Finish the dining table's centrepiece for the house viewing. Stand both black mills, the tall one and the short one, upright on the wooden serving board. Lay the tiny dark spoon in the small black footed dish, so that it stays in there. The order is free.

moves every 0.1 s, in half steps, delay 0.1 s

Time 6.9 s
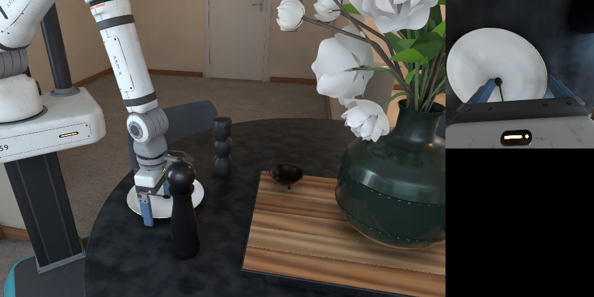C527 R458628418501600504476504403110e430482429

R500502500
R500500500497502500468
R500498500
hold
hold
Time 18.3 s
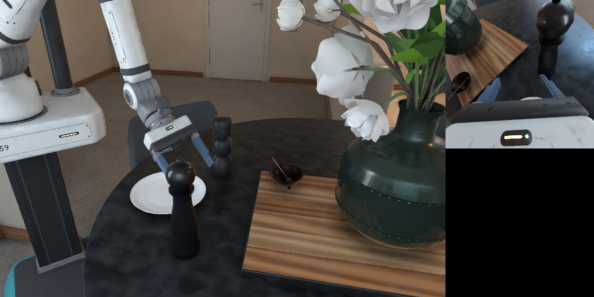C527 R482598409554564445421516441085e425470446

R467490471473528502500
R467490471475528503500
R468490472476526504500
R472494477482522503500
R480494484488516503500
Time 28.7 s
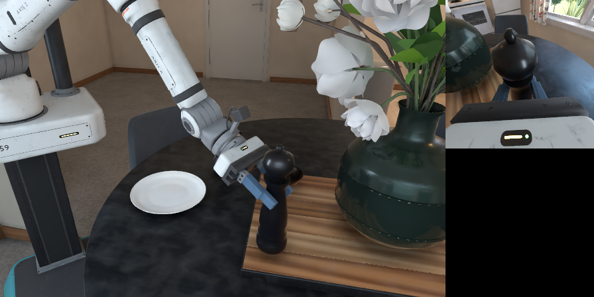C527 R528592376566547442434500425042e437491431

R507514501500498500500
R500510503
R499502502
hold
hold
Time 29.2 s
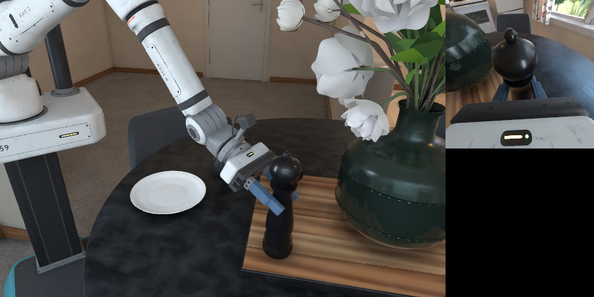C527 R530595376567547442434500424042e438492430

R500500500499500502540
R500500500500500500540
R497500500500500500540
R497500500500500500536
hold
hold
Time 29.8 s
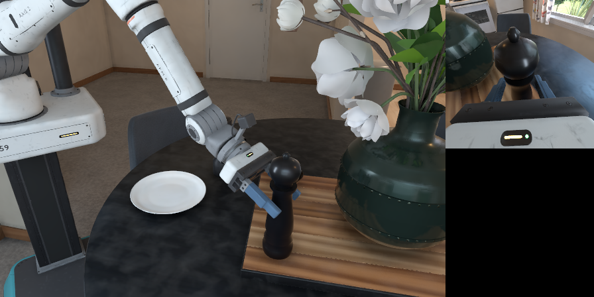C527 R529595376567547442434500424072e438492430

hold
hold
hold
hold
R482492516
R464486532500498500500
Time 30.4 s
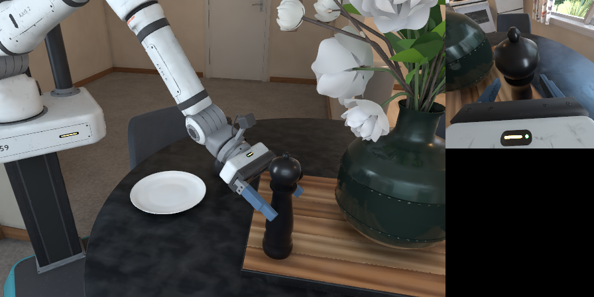C527 R529595376567547442434500424085e438492430

R447478547
R444478550500496500500
R450486550499492502500
R457498550499488504500
R454510561499480507500
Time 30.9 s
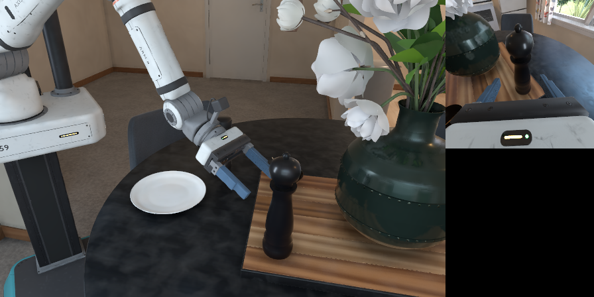C527 R515591390569548446439499421085e432481436

R447518573498470509500
R443520577500464510500
R446520577501462511500
R448520574500462510500
R448518571499462507500
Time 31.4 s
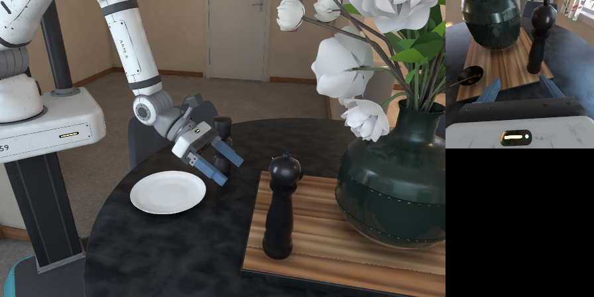C527 R503595407577553466463495407085e429476437

R448518571501460506500
R448516571502460501500
R450518572503462497500
R450518575504464495500
R451518586506464492500
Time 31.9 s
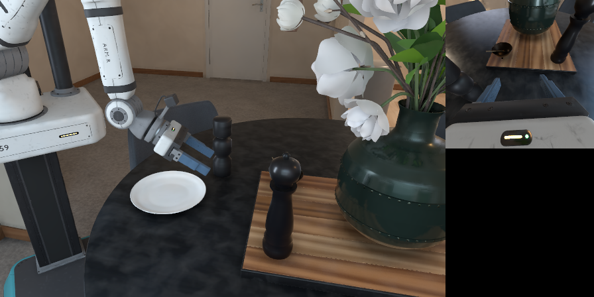C527 R490599426584554494496495400085e427475435

R454518599508464491500
R468518607508464491500
R482516606505466491500
R491512588504474495500
R494510562503482497500
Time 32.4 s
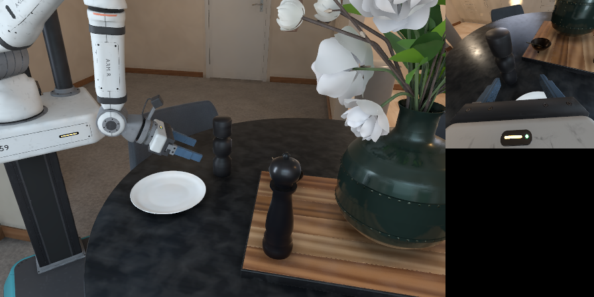C527 R481604454585548524527499404085e435483438

R496504530501490498500
hold
R500500500
hold
R503500503
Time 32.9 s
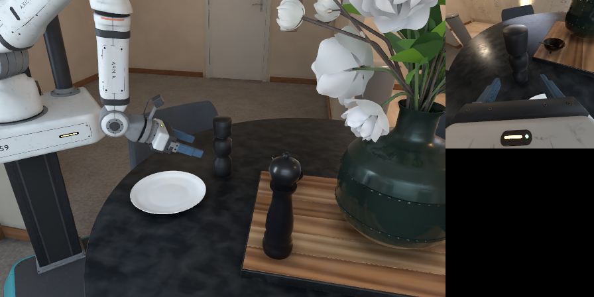C527 R481604457584547528532500405085e436484440

R519504508
R540510514
R562516522
R571520526500498500500
R570520528
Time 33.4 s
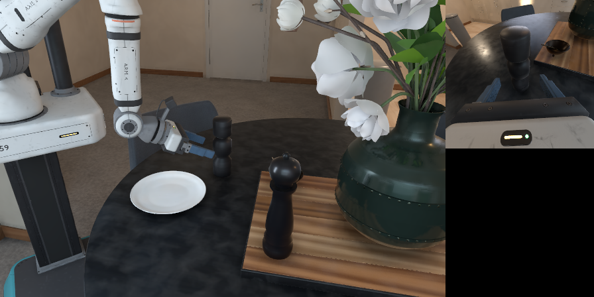C527 R490607461584547528532500405085e438486444

R561516523500500500460
R546510516500500500460
R530508511500500500460
R515504504500500500460
R504500501500500500460
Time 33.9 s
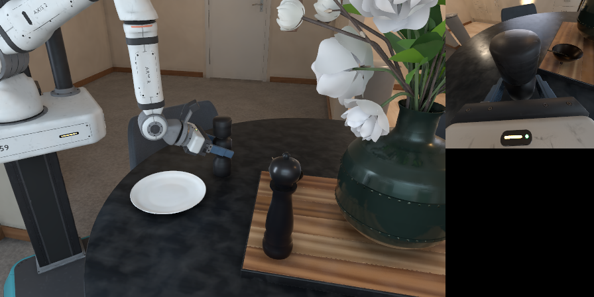C527 R503611465584547529532500405056e442491450

R500500500500500500460
R500500500500500500490
R500500500500500500490
R500500500500500500490
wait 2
R500474500
R500450500
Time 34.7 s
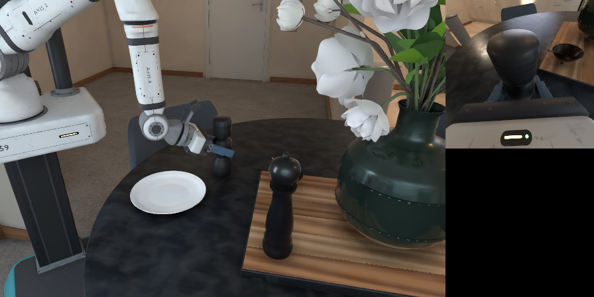C527 R503611465583547529533500405055e442491450

R500440500
R497450500
R500470500
hold
R500498500
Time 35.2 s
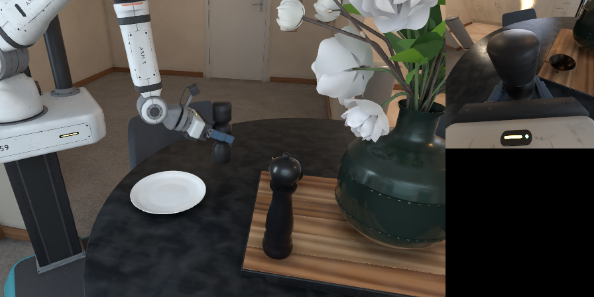C527 R503599465583547529533500405055e436480451

hold
R501498496500502500500
R510498478500508500500
R522500453498514499500
R534502425497524500500
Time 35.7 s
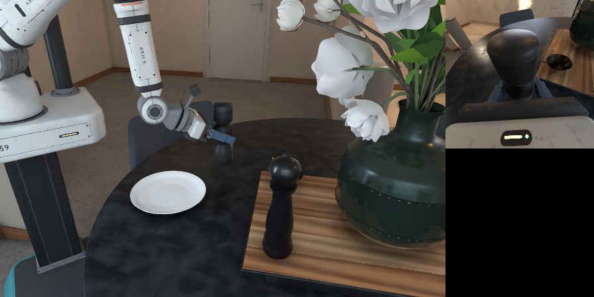C527 R505600461585547524528500404055e436481449

R541502404497532500500
R544498394497538500500
R547498394499538502500
R555496396500536500500
R563498402500534500500
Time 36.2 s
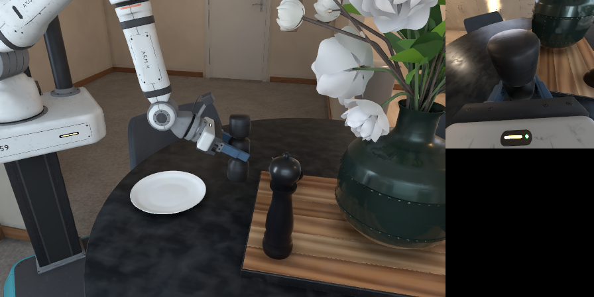C527 R515600438588548500501499400055e436483444

R568500406500532500500
R569502411501528498500
R565504416501524498500
R560506425501520498500
R544508445501514498500
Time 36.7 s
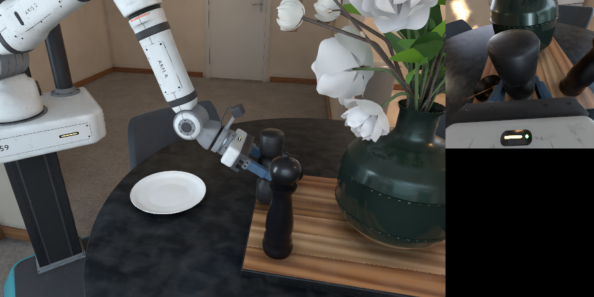C527 R532601414585548479476500403055e440490439

R526510467
R511514486
R504516495
R500510500
R500502500
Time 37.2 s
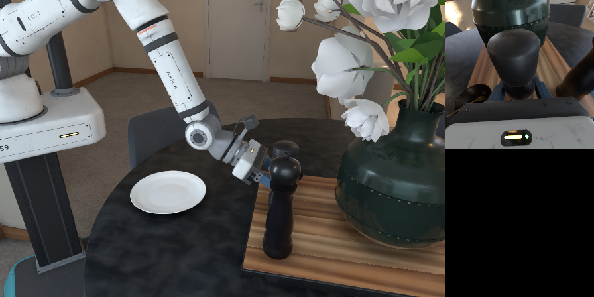C527 R538605408585547475472500404055e443497436

hold
hold
R499500502500502500530
hold
R499498502
hold
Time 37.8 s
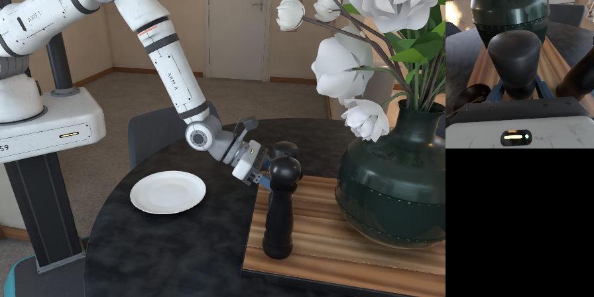C527 R538605408584547475471500404065e443497436

hold
hold
hold
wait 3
R483494505
R463488511
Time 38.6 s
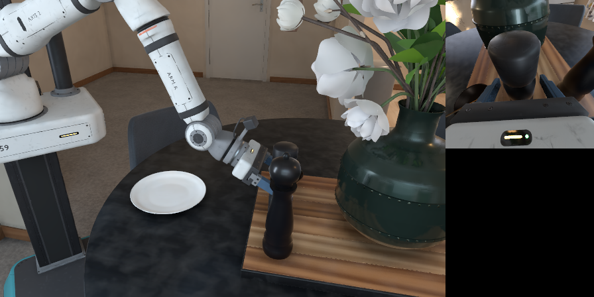C527 R537605408584547475471500404085e443497436

R443482516
R433478520
R426478522
R423476523
R423476523
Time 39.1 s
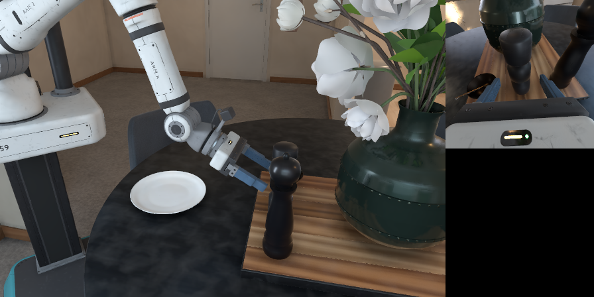C527 R521600413584547475471500404085e436485438

R427478521500500500525
R443484516
R461488510
R481494505
R493498502
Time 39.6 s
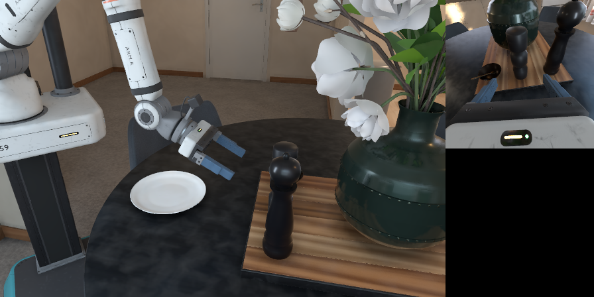C527 R507596417584547475471500404104e432479439

hold
hold
hold
hold
hold
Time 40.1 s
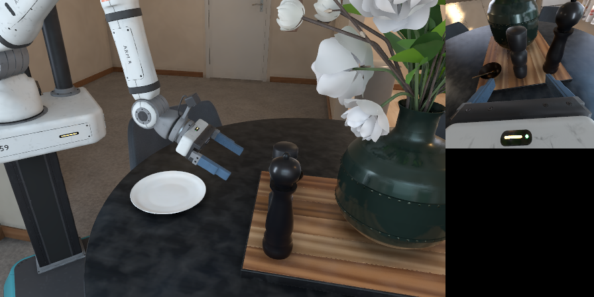C527 R506595417584547475471500404110e431478440

hold
hold
hold
hold
hold
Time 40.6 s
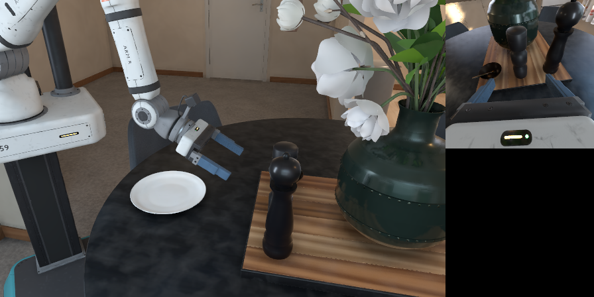C527 R506595417584547475471500404110e431478440

done
